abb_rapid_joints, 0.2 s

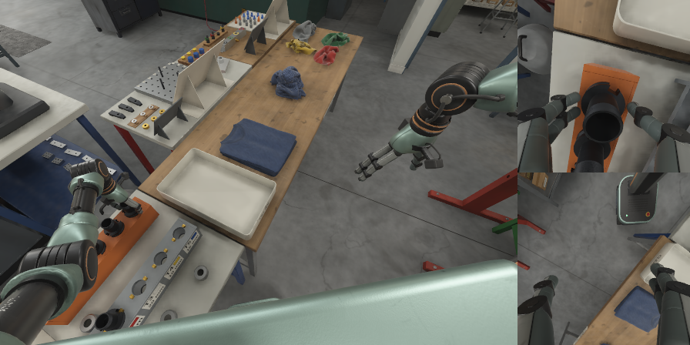R joints -17 117 123 -77 61 123, 394 -395 421, 0 0 -100, 0 100 0, 126, tips 0 -75 146, 12 74 147, -12 74 147. L joints 33 19 45 16 -80 50, 560 419 120, 0 0 -100, -44 -90 0, 66, tips 0 42 146, 12 -41 146, -12 -41 146. Torso joints 924. Base. Camera 126 -12 875, 56 -9 -82, -16 -99 0
T_ROB_R: MoveAbsJ [-17.2,116.6,122.7,-76.8,61.3,123.4], vmax, fine, tool0;
T_ROB_R: g_MoveTo 126.1;
T_ROB_R: Set_thumb [0.0,-74.9,145.6];
T_ROB_R: Set_index [11.5,73.6,146.7];
T_ROB_R: Set_middle [-11.5,73.6,146.7];
T_ROB_L: MoveAbsJ [33.3,18.8,45.3,16.0,-80.5,50.5], vmax, fine, tool0;
T_ROB_L: g_MoveTo 65.9;
T_ROB_L: Set_thumb [0.0,42.1,145.6];
T_ROB_L: Set_index [11.5,-40.9,146.5];
T_ROB_L: Set_middle [-11.5,-41.0,146.4];
Set_torso [924.1];
Set_base [0.0,0.0,0.0];

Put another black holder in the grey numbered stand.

T_ROB_R: MoveAbsJ [-17.2,116.6,122.7,-76.8,61.2,123.4], vmax, fine, tool0;
T_ROB_L: MoveAbsJ [33.6,18.6,43.4,15.8,-78.7,50.1], vmax, fine, tool0;
T_ROB_L: g_MoveTo 41.5;
T_ROB_L: Set_thumb [0.0,31.8,145.5];
T_ROB_L: Set_index [11.5,-30.8,146.4];
T_ROB_L: Set_middle [-11.5,-30.9,146.4];
Set_base [-0.1,0.2,0.0];
